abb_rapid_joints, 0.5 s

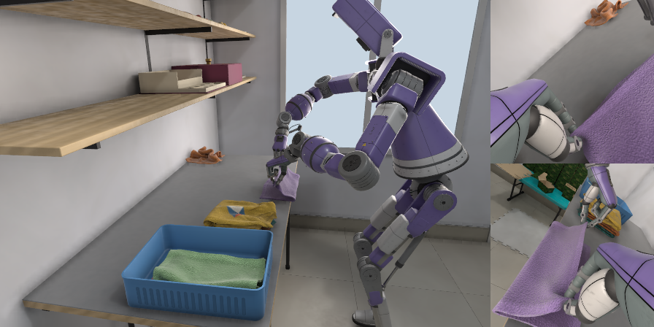R joints 104 49 -113 90 124 -37 -68, 471 -148 75, 0 2 -100, 11 99 2, 0, tips 14 41 123, 18 56 125, 7 45 62, -10 43 56. L joints 51 39 -54 116 17 -67 46, 472 90 77, 8 -3 -100, -96 28 -9, 0, tips 15 -40 123, 18 -55 124, 6 -45 63, -10 -43 56. Torso joints 454. Base. Camera 320 1302 569, 21 -92 -32, -98 -21 -3
T_ROB_R: MoveAbsJ [104.0,49.3,-112.6,90.4,124.3,-36.8,-67.8], vmax, fine, tool0;
T_ROB_R: g_MoveTo 0.0;
T_ROB_R: Set_thumb [13.5,40.8,123.1];
T_ROB_R: Set_index [18.2,55.7,125.5];
T_ROB_R: Set_middle [6.6,45.3,62.5];
T_ROB_R: Set_ring [-10.2,42.9,55.7];
T_ROB_L: MoveAbsJ [50.6,39.4,-53.5,116.5,16.6,-67.0,45.5], vmax, fine, tool0;
T_ROB_L: g_MoveTo 0.0;
T_ROB_L: Set_thumb [15.1,-39.7,123.0];
T_ROB_L: Set_index [17.6,-54.5,124.0];
T_ROB_L: Set_middle [6.4,-44.9,63.0];
T_ROB_L: Set_ring [-10.1,-43.1,56.0];
Set_torso [454.2];
Set_base [0.0,0.0,0.0];

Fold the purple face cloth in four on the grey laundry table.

T_ROB_R: MoveAbsJ [99.4,44.3,-110.1,81.1,125.6,-38.6,-71.9], vmax, fine, tool0;
T_ROB_R: Set_thumb [17.5,57.4,116.3];
T_ROB_R: Set_index [19.7,36.6,117.0];
T_ROB_R: Set_middle [6.5,44.6,62.7];
T_ROB_R: Set_ring [-10.2,42.5,56.1];
T_ROB_L: MoveAbsJ [55.2,34.7,-54.8,105.0,24.0,-67.6,40.0], vmax, fine, tool0;
T_ROB_L: g_MoveTo 0.3;
T_ROB_L: Set_thumb [17.1,-54.1,117.6];
T_ROB_L: Set_index [19.4,-39.2,117.2];
T_ROB_L: Set_middle [6.4,-44.9,62.9];
